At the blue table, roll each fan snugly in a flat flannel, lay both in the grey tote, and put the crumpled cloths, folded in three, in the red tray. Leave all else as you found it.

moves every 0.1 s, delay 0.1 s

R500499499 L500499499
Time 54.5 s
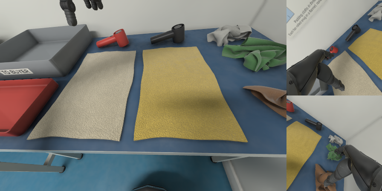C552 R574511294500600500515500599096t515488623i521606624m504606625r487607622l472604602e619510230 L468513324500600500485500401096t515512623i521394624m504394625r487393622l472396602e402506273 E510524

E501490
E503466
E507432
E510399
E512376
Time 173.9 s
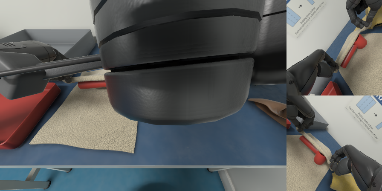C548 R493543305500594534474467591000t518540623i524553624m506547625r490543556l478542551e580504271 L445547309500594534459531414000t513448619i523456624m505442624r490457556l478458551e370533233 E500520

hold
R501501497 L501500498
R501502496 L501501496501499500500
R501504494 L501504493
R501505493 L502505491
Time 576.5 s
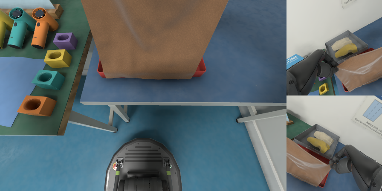C566 R540507318479598500499500600000t514539625i524547625m507548625r490543556l478542551e609505266 L477507317521598500501500400000t516458624i524451625m506455624r490457556l478458551e401498267 E500545

R500507513 L499506513
R500505509 L499505508
R500501504 L499502504
hold
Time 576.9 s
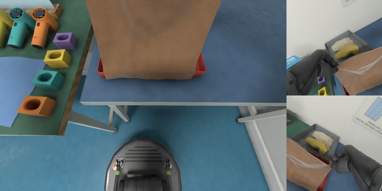C567 R539510324479598500499500600000t514539625i524547625m507548625r490543556l478542551e608507268 L476510323521598500501500400000t516458624i524451625m506455624r490457556l478458551e402500270 E500545

R500499499
hold
L500499499500500501500
hold
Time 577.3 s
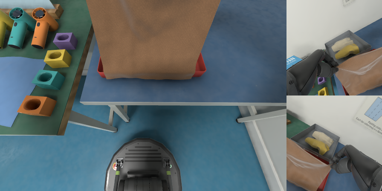C566 R539510324479598500499500600000t514539625i524547625m507548625r490543556l478542551e608507268 L476510323521598500501500400000t516458624i524451625m506455624r490457556l478458551e402500270 E500545

hold
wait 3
R500501502 L500501502
R500504506 L500504505
R499508510 L500508510e500504503
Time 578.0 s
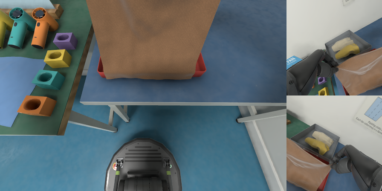C566 R540511325479598500499499600000t514539625i524547625m507548625r490543556l478542551e608507268 L476511324520598500501500400000t516458624i524451625m506455624r490457556l478458551e402500270 E500545

R499511513 L500511513e501505504
R499512515e498505505 L500512515e501506505
R500513515 L500512515
R500512515500500500500 L500512515
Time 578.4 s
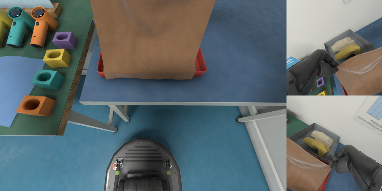C567 R539515330479598500499500600000t514539625i524547625m507548625r490543556l478542551e608509270 L477515329520598500501500400000t516458624i524451625m506455624r490457556l478458551e403501271 E500545

R500512515 L500512515501500499500
R500512515 L500513515
R499513515 L499512515
R499513515 L499512515
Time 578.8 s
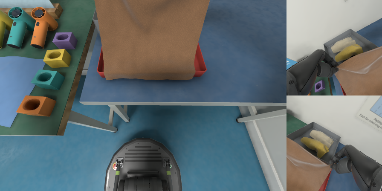C567 R540520336479598499499500600000t514539625i524547625m507548625r490543556l478542551e607511272 L477520336521598500501500400000t516458624i524451625m506455624r490457556l478458551e403504274 E500545

R499512515 L500512515
R500512514 L500513515
R500513514 L500513514
R500514515 L499513514
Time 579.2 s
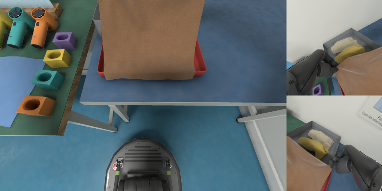C567 R539525342479598500499500600000t514539625i524547625m507548625r490543556l478542551e606514274 L477525342521598500501500400000t516458624i524451625m506455624r490457556l478458551e404507276 E500545

R500514515 L499513514
R500512515 L499513515
R499512515 L500512516e506504506
R499510516 L500511516
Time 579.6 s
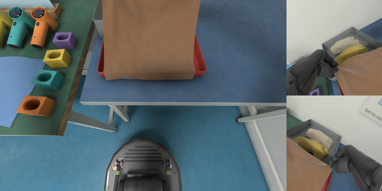C567 R539531348479598500499500600000t514539625i524547625m507548625r490543556l478542551e605516276 L476531348521598500501500400000t516458624i524451625m506455624r490457556l478458551e405510279 E500545

R499509516 L500509516
R500506514 L499506514
R500504510 L499504511
R500502505
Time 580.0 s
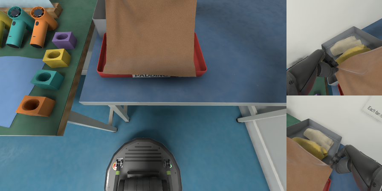C567 R539534354479598500499500600000t514539625i524547625m507548625r490543556l478542551e603518279 L476534354521598500501500400000t516458624i524451625m506455624r490457556l478458551e407511280 E500545

hold
hold
L500499499
hold
hold
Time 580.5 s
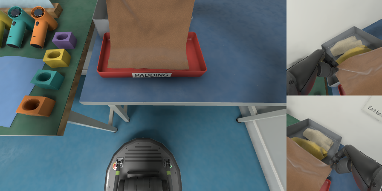C567 R539535355479598500499500600000t514539625i524547625m507548625r490543556l478542551e602518280 L476535355521598501501500400000t516458624i524451625m506455624r490457556l478458551e408512281 E500545

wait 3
R500498498 L500498498
R500495495 L500496495
R500492490 L500493490
R500489484 L500489484
R500488480 L500487480
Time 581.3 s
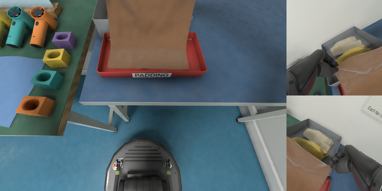C567 R539534354479598500499500600000t514539625i524547625m507548625r490543556l478542551e603518279 L476534353521598501501500400000t516458624i524451625m506455624r490457556l478458551e407512280 E500545

R500487478e506493492 L500488478
R500489477e506492492 L499490477
R500491477 L500491477
R500493477 L500493478499499500500
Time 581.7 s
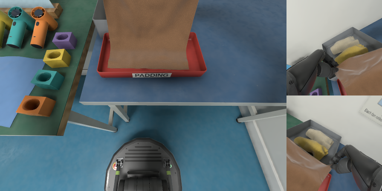C567 R539530347479598500499500600000t514539625i524547625m507548625r490543556l478542551e606516276 L476530346521598501501501400000t516458624i524451625m506455624r490457556l478458551e404510278 E500545

R500495478 L500496479
R500496479 L500497479
R500498479 L500498478
R500499478 L500499477
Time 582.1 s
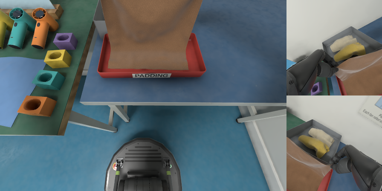C566 R539529339479598500499500600000t514539625i524547625m507548625r490543556l478542551e609516273 L477529338521598500502500400000t516458624i524451625m506455624r490457556l478458551e402509276 E500545

R500503477 L500503478
R500505478 L500506478e492500493
R500509478 L500508479
R500510479e509502491 L500510479
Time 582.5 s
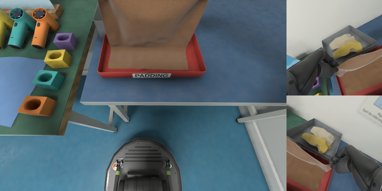C567 R540530330479598500499500600000t514539625i524547625m507548625r490543556l478542551e613516270 L477530330521598501502500400000t516458624i524451625m506455624r490457556l478458551e398509273 E500545

R500510479e509502491 L500510479
R500511479 L500512478
R500513479 L500513479
R500513480 L500513480
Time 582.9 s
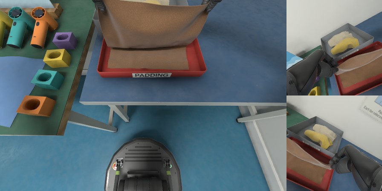C567 R540534323479598500499499600000t514539625i524547625m507548625r490543556l478542551e617518266 L477534322521598501502500400000t516458624i524451625m506455624r490457556l478458551e395509270 E500545

R500512480 L500511480
R500511480 L500511480
R500511481 L500511481
R500512481 L500512481
